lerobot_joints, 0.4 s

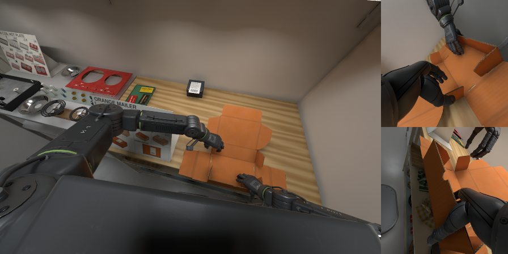R joints -2 74 -66 121 -10 -25 56, 234 -243 876, -4 -4 -100, 77 64 -5, 81, tips 13 -12 103, 17 86 105, 4 89 104, -11 82 102, -23 82 89. L joints 60 25 -97 101 69 -37 -24, 378 -65 970, 10 -7 -99, 14 99 -6, 39, tips 13 -13 104, 18 -65 105, 4 -65 105, -10 -65 102, -23 -67 92. Torso joints 910. Base. Head 8 58. Camera 118 9 1566, 53 8 -85, 14 -99 0
{"right_j1.pos": -2.3, "right_j2.pos": 73.7, "right_j3.pos": -66.5, "right_j4.pos": 121.4, "right_j5.pos": -10.2, "right_j6.pos": -25.4, "right_j7.pos": 56.2, "right_grip.pos": 100, "right_thumb_x.pos": 13.0, "right_thumb_y.pos": -12.0, "right_thumb_z.pos": 102.8, "right_index_x.pos": 17.2, "right_index_y.pos": 85.9, "right_index_z.pos": 105.3, "right_middle_x.pos": 3.6, "right_middle_y.pos": 88.6, "right_middle_z.pos": 103.9, "right_ring_x.pos": -10.7, "right_ring_y.pos": 82.0, "right_ring_z.pos": 102.4, "right_little_x.pos": -23.3, "right_little_y.pos": 82.1, "right_little_z.pos": 88.8, "left_j1.pos": 60.1, "left_j2.pos": 25.3, "left_j3.pos": -97.3, "left_j4.pos": 101.0, "left_j5.pos": 68.8, "left_j6.pos": -36.8, "left_j7.pos": -24.4, "left_grip.pos": 49, "left_thumb_x.pos": 12.7, "left_thumb_y.pos": -13.4, "left_thumb_z.pos": 104.3, "left_index_x.pos": 17.5, "left_index_y.pos": -65.4, "left_index_z.pos": 105.3, "left_middle_x.pos": 3.5, "left_middle_y.pos": -65.4, "left_middle_z.pos": 105.0, "left_ring_x.pos": -10.5, "left_ring_y.pos": -65.5, "left_ring_z.pos": 102.1, "left_little_x.pos": -23.0, "left_little_y.pos": -67.2, "left_little_z.pos": 91.9, "t1.pos": 910.2, "forward.pos": 0.0, "left.pos": 0.0, "turn_left.pos": 0.0, "pan.pos": 8.2, "tilt.pos": 57.9}

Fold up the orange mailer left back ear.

{"right_j1.pos": 0.3, "right_j2.pos": 73.0, "right_j3.pos": -68.5, "right_j4.pos": 120.3, "right_j5.pos": -5.5, "right_j6.pos": -26.1, "right_j7.pos": 52.8, "right_grip.pos": 99, "right_thumb_x.pos": 12.9, "right_thumb_y.pos": -10.3, "right_thumb_z.pos": 103.4, "right_index_x.pos": 17.2, "right_index_y.pos": 86.0, "right_index_z.pos": 105.4, "right_middle_x.pos": 3.2, "right_middle_y.pos": 87.1, "right_middle_z.pos": 105.0, "right_ring_x.pos": -10.7, "right_ring_y.pos": 81.8, "right_ring_z.pos": 102.4, "right_little_x.pos": -23.5, "right_little_y.pos": 82.9, "right_little_z.pos": 88.7, "left_j1.pos": 60.3, "left_j2.pos": 24.0, "left_j3.pos": -98.4, "left_j4.pos": 97.3, "left_j5.pos": 75.6, "left_j6.pos": -35.8, "left_j7.pos": -34.0, "left_grip.pos": 37, "left_thumb_x.pos": 12.7, "left_thumb_y.pos": -18.4, "left_thumb_z.pos": 104.3, "left_index_x.pos": 17.5, "left_index_y.pos": -60.4, "left_index_z.pos": 105.3, "left_middle_x.pos": 3.5, "left_middle_y.pos": -60.4, "left_middle_z.pos": 105.0, "left_ring_x.pos": -10.5, "left_ring_y.pos": -60.5, "left_ring_z.pos": 102.1, "left_little_x.pos": -23.0, "left_little_y.pos": -63.2, "left_little_z.pos": 91.9, "t1.pos": 909.5, "forward.pos": -0.1, "left.pos": -0.1, "turn_left.pos": 0.0, "pan.pos": 8.2, "tilt.pos": 57.9}
